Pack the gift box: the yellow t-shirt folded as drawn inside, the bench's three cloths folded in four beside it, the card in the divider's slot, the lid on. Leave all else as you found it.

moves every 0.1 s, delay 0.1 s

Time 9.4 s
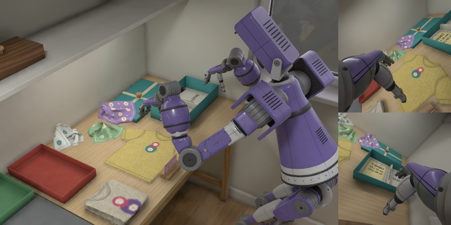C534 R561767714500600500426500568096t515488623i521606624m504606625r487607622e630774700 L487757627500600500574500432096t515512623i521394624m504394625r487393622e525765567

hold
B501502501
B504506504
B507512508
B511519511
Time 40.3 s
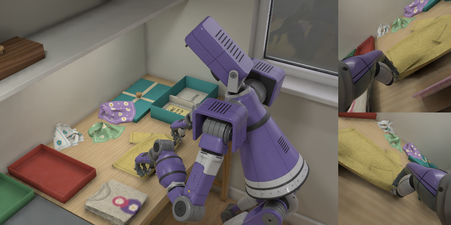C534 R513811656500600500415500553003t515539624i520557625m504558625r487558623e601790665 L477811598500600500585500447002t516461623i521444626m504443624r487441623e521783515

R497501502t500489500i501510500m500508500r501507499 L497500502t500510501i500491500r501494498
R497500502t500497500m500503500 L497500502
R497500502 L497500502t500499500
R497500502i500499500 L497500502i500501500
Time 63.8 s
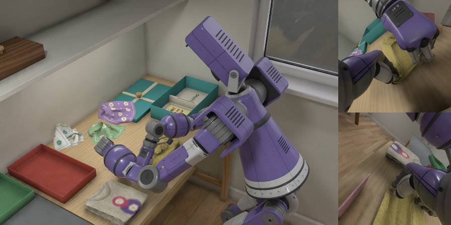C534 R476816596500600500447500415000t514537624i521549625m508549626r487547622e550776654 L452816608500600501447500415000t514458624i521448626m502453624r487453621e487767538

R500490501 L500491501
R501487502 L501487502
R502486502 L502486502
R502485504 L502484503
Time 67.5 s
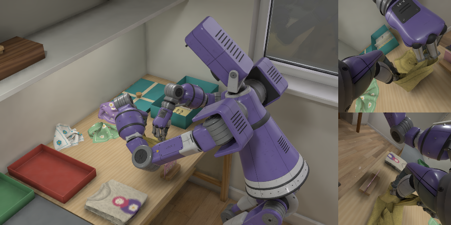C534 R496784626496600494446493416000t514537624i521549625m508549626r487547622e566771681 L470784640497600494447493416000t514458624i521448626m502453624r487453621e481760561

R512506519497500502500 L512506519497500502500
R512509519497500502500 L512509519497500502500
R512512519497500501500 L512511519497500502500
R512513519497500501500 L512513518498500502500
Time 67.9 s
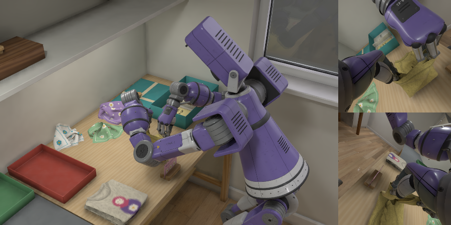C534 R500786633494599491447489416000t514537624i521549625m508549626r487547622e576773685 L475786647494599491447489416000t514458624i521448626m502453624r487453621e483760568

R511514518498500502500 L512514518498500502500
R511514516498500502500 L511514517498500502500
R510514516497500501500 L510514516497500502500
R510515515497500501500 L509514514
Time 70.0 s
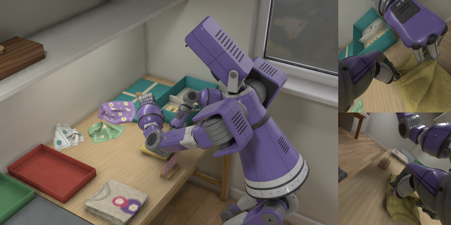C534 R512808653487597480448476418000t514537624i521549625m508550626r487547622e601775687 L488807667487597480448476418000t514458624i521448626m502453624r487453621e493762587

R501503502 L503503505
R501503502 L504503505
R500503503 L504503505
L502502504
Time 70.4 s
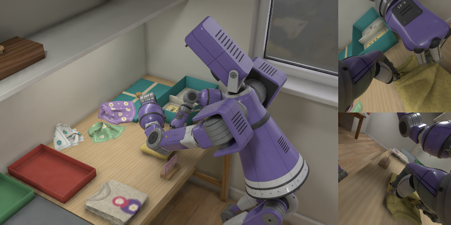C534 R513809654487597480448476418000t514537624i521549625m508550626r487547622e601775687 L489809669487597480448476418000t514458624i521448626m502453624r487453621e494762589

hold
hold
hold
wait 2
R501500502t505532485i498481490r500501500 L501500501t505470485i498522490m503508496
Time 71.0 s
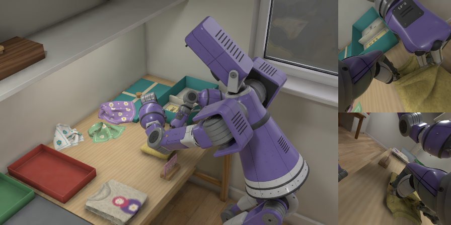C534 R512809654487597480448476418000t514537624i521549625m508550626r487547622e601775687 L490809670487597480448476418000t514458624i521448626m502453624r487453621e495762590

R502500503501500499500t503521491i499491495m497496496r500507500 L502500502501500499500t503482491i499512494m502501498r500494501
R502500504t501501498i500508500m496510499r500513501 L503500504t501503498i500493500m500486501r500486501
R502500504502500499500t501488500i500516501m497518500r499520500 L503501504502500499500t500517500i500484499m498482500r499480501
R502501504t501484501i500519500m498517500r500514500 L502501504t500520501i499483499m499484500r500484500
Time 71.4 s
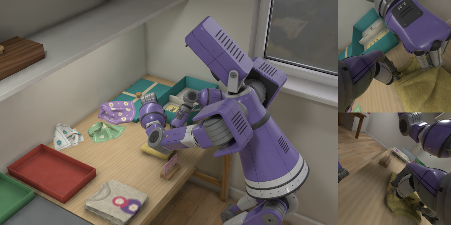C534 R513809655488597481448477418001t514538623i521554625m505555624r487556622e601775688 L490809671488597481448477418000t515459623i522444626m504445625r487444622e495762591

R502501503501500499500m499512501r501508499 L502501503501500499500m500489500r500490499
R502501503501500499500t500495500i500506499m500504500r501505499 L502500503501500499500t500506500i500496500
R502500504502500499500t500499500i500501500 L502500503502500499500t500501500
R502500504r500502500 L502500503t500499500
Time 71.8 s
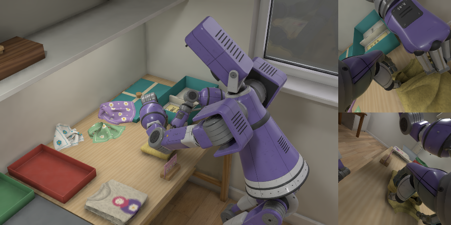C534 R514810657489598483448479417031t515524624i521570625m504570625r488569621e602774688 L491809673489598483448480417031t515476624i521430625m504431625r487430621e496762591

R502501503501500499500 L502501503501500499500
R502501503501500499500t500501500 L502501504501500499500
R502501504502500499500 L502501504502500499500
R502500504502500499500 L502500503
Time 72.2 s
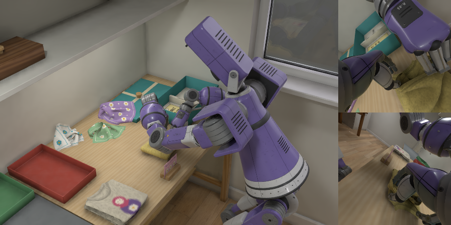C534 R515810658490598484447482417031t515524624i521570625m504570625r488570621e602774689 L492810674491598485447482417030t515476624i521431625m504430625r487430621e496762592

R502500504 L503500503501500499500
R502500503501500499500 L503500503501500499500
R502501504501500499500 L502501503502500499500
R502501504502500499500 L502501503
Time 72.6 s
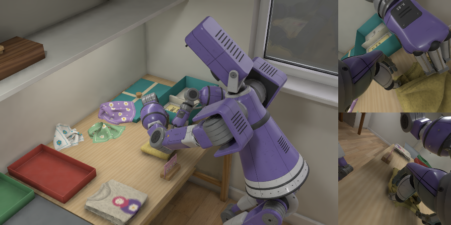C534 R516810660491599486447484417030t515525624i521570625m504570625r488570621e603773690 L493810676492599486447484417030t515476624i521431625m504430625r487430621e497763592

R501500503 L502500503501500499500
R501500501
L500500501501500500500
R500500500
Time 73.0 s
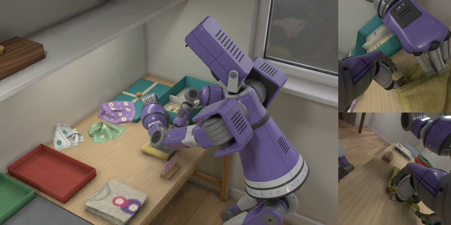C534 R516810661492599488447486416030t515525624i521570625m504570625r488570621e603772690 L494810677493599488447486416030t515476624i521431625m504430625r487430621e498763593

hold
hold
R501500503501500499500t500496500i500503500m500503500r500504500 L502500503e497496501
R503499505t500492500i500507500m500507500r500508500 L504499505501500499500e497494502
R505498507501500499500m500507500 L504497507e498494503
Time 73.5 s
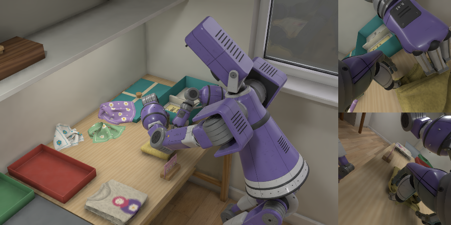C534 R516810662493599489447486416031t515524624i521570625m504570625r488571622e603772691 L494810677493599489447486416030t515476624i521431625m504430625r487430621e497763593

R506496508502500499500 L505496508502500499500e499495503
R505495507503500498500 L505495507503500498500e498495502
R503492505503500498500 L503493505503500498500e496495499
R501489502503500498500 L500490502503499498500e493495496
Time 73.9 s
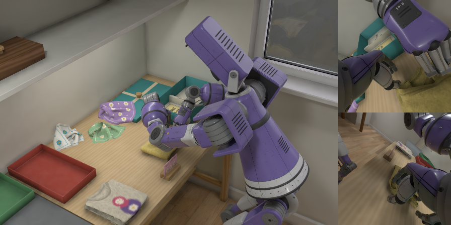C534 R519809665494599491447490416045t515517624i521577625m504577625r488578622e604770692 L496808680495599491447490416030t515476624i521431625m504430625r487430621e496760594

R500485500503500498500 L500486500503498498500e492497494
R499479500503500498500 L498480499504498498500e492497493
R499477499504500498500 L498479499504498498500e492497493
R499480499504500497500 L497479499503498498500e493497494
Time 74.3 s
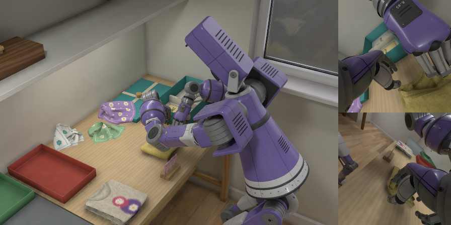C534 R519802665497600496446495416045t515517624i521577625m504577625r488578622e602768694 L496803681497600496448495415030t515476624i521431625m504430625r487430621e493759592

R499485498 L497481498503498498500
R497489496501499499500 L493482493502495498500
R495493494 L487484486501492499500
R492496491500499500500 L481486477500491500500
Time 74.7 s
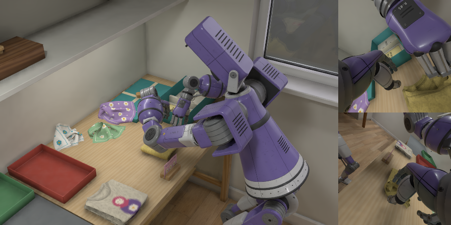C534 R519796665500600499446499416045t515517624i521577625m504577625r488578622e599766696 L495795681500600500451500413030t515476624i521431625m504430625r487430621e490758588

R490497488500499500500 L476487470500492500500
R487497486 L471488464500492500500
R486498485500499500500 L468489460500491499500e489504464
R485498484500499500500 L467490457499491499500
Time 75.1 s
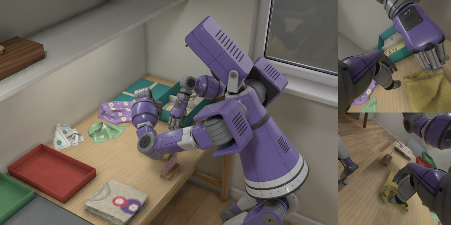C534 R514794660500600500448500415045t515517624i521577625m504577625r488578622e593767695 L485789668500600501463501407030t515476624i521431625m504430625r487430621e485759576

R485499483 L467492456499491500500
R484499484500499500500 L469493457499491500500
R485500486500498500500 L473495459500490500500
R485500487 L475496462500489500500
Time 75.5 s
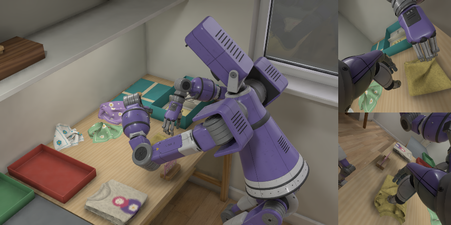C534 R509793654500600500449500414045t515517624i521577625m504577625r488578622e585769692 L473785652500600500474500403030t515476624i521431625m504430625r487430621e481759560

R485500487500499500500 L476496462499488500500
R484501488500499500500 L477496463499487500500
R483502488 L477497463500487500500
R482503488500499501500 L476498463500487500500
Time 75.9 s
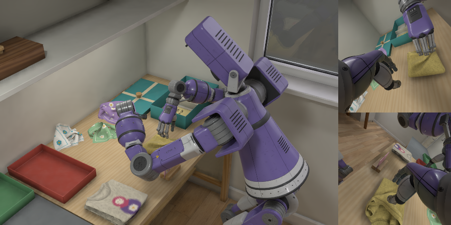C534 R503793649500600500451500413045t515517624i521577625m504577625r488578622e577769689 L463783636500600500490500400030t515476624i521431625m504430625r487430621e481759545

R482503489500498501500 L477498463500487500500
R481504488 L477498462500486500500
R480504488500499500500 L477498462500487500500
R481504489500499500500 L479499464499488499500
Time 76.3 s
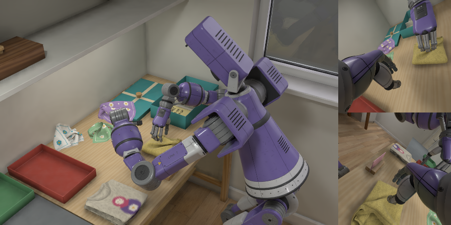C534 R494795643500600500453500412045t515517624i521577625m504577625r488578622e570770685 L452782619500600501512501401030t515476624i521431625m504430625r487430621e483757531

R483504491 L482500468499489499500
R487503494 L487500476500492500500
R491503495500499500500 L490500482500494501500
R495501497 L495500490
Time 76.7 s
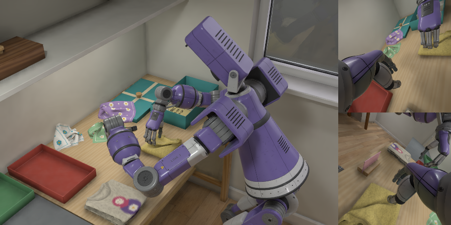C534 R487797639500600500454500411045t515517624i521577625m504577625r488578622e563769681 L445782606500600500526500404030t515476624i521431625m504430625r487430621e485754520

hold
hold
hold
hold
R498507498501500500500t500503500i500497500m500497500r500497500
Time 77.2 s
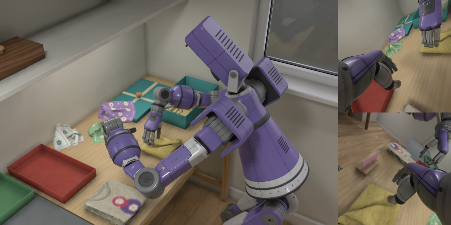C534 R486797638500600500454500411045t515517624i521577625m504577625r488578622e561769680 L443782603500600500530500405030t515476624i521431625m504430625r487430621e486753518

R496514495502500499500i500498500m500499500r500495500
R496516494503500499500t501513498i500493499m500497499
R497516495503500499500t499500500i500499500m500500501
R498515497503500499500t500508499i500494499m500496500
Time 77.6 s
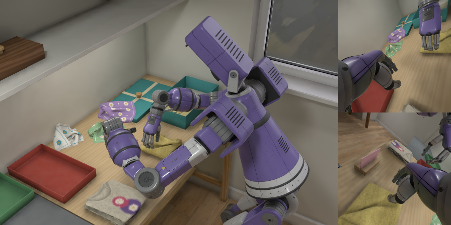C534 R485801637501600502454503411038t516521624i521573625m504575625r488574622e560770678 L443782603500600500530500405030t515476624i521431625m504430625r487430621e486753518

R498515497503500498500t499497501i500501500m500499500
R499514498t500503500i500498500m500499499
R499514499t500496501i500502501m500499500
R500514500m500499500
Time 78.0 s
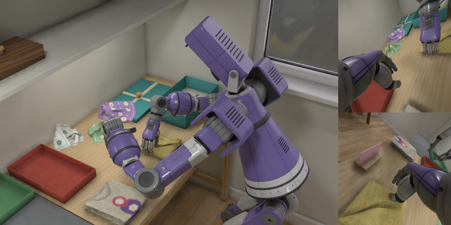C534 R484808636504600506455507411033t515524624i521571625m504573625r488573622e559771676 L443782603500600500530500405030t515476624i521431625m504430625r487430621e486753518

R500513500
R500511500
R500510500
R500508500
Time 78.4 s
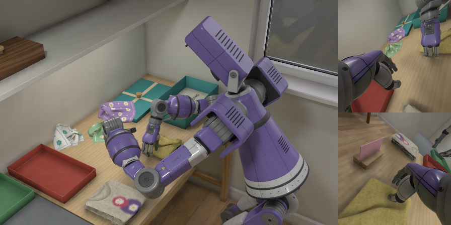C534 R484812636504600506454507411035t515522624i521572626m504572625r488573622e560772675 L443782603500600500530500405030t515476624i521431625m504430625r487430621e486753518

R500507500
R500506500
R500504500
hold
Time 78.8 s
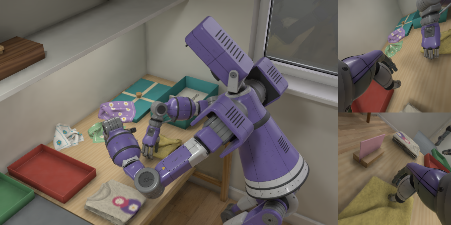C534 R484816636503600506454507411035t515522624i521572626m504572625r488573622e561773675 L443782603500600500530500405030t515476624i521431625m504430625r487430621e486753518

R501503501
hold
hold
hold
Rt500499500
hold
hold
Rt499498501
hold
hold
hold
Rt500498500
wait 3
Rt500501500i500496499m500498500r500497500
R501503502t500504500i500494499m500496500r500495500
R502503503499500501500t500504500i500495500m500496500r500495500
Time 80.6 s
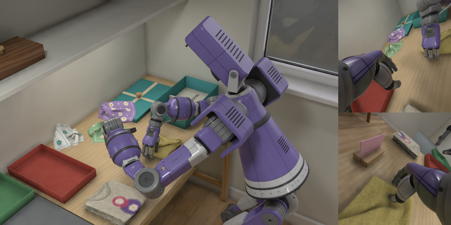C534 R484816636503600506454507411035t515522624i521571625m504572625r488572622e561773675 L443782603500600500530500405030t515476624i521431625m504430625r487430621e486753518

R502503503t500504500i500497500m500496500r500495500
R502503503t500504500i500497500m500496500r500495500
R501503502499500500500i500496500m500496500r500495500
R501503502t500503500i500496500m500496500r500495500
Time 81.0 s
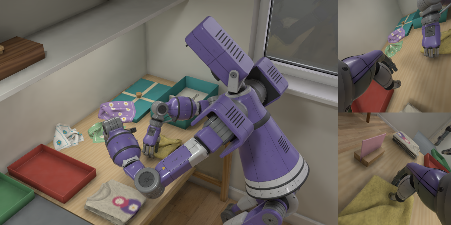C534 R484816637502600506454506411025t515526624i521565625m504566625r488565622e562773675 L444782603500600500530500405030t515476624i521431625m504430625r487430621e486753518

R502504502498500500500t500504500i500496500m500496500r500495500
R502504503i500496500m500496500r500495500
Rt500504500i500496500m500496500r500495500
R501504502499500500500t500504500i500496500m500496500r500495500
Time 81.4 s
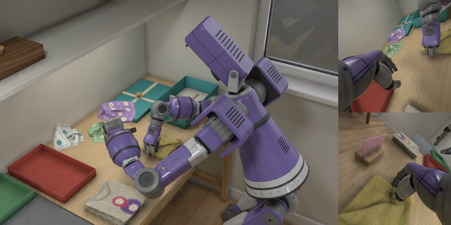C534 R485816638502600504454505411017t515529624i521560625m504562625r488559622e562773676 L444782603500600500530500405030t515476624i521431625m504430625r487430621e486753518

R502504502t500504500i500495500m500495500r500495500
R502504503t500504500i500495500m500495500r500495500
R502504503499500500500t500505500i500495500m500495500r500494500
Rt500505500i500494500m500494500r500494500
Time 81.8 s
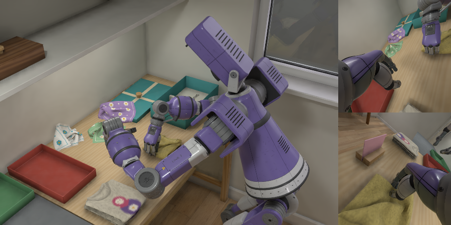C534 R485816638502600504454504411010t515532624i521556626m504558626r488554622e563774676 L444782603500600500530500405030t515476624i521431625m504430625r487430621e486753518

Rt500505500i500494499m500494499r500495499
Rt500501500i500493498m500494499
Rm500494499
Rt501515496i499492497m500496498r500499500
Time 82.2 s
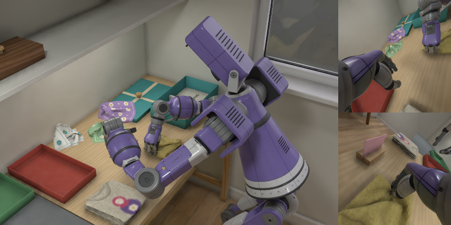C534 R485815638502600503454504411002t515534625i521549625m504552626r487548622e563774676 L444782603500600500530500405030t515476624i521431625m504430625r487430621e486753518

Rt503528490i498486494m501493496
Rt504537483i497481490m501490494
hold
hold
